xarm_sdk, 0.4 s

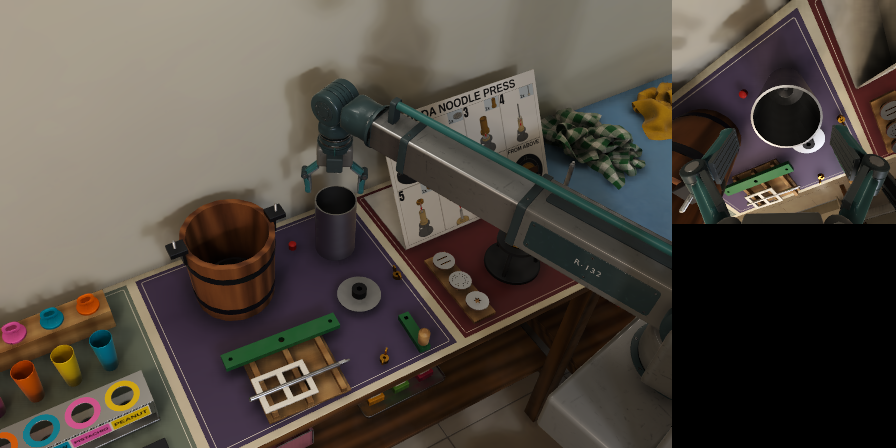R 759 137 181, 0 0 -100, -66 -75 0, 96. Base. Camera -62 837 1234, 52 -44 -73, -64 -77 1
arm.set_servo_cartesian([758.6, 137.0, 181.3, 179.9, -0.2, -41.2])
arm.set_gripper_position(850)
base.move(0.0, 0.0, 0.0)

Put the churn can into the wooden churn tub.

arm.set_servo_cartesian([757.2, 135.8, 155.1, 179.9, -0.2, -41.3])
